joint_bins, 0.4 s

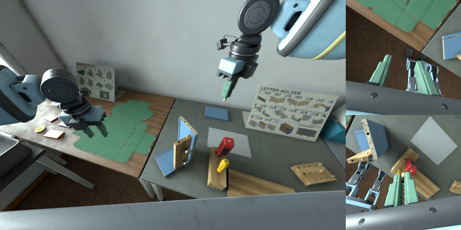R joints 130 41 -98 100 111 -97 25, 451 -207 1194, 1 -1 -100, 54 -84 1, 6. L joints 119 57 -104 117 97 -86 59, 406 272 1057, -1 1 -100, 0 -100 -1, 44. Torso joints 494. Base. Head -3 45. Camera 126 -4 1421, 71 -4 -70, -5 -100 0

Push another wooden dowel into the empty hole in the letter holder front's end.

118 97 125 144 126 153 170 0 127 128 128 128 128 128 128 102 129 128 128 128 128 128
